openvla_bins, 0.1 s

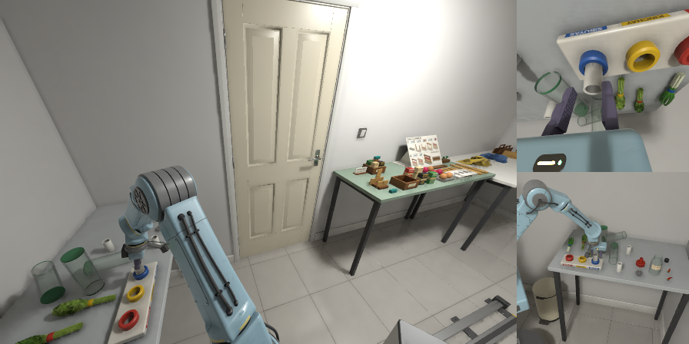R -448 345 640, -22 92 34, 40 40 -83, 40. Base. Camera 1541, 0 -90 -43

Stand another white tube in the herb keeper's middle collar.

126 119 136 129 132 127 142 128 128 128
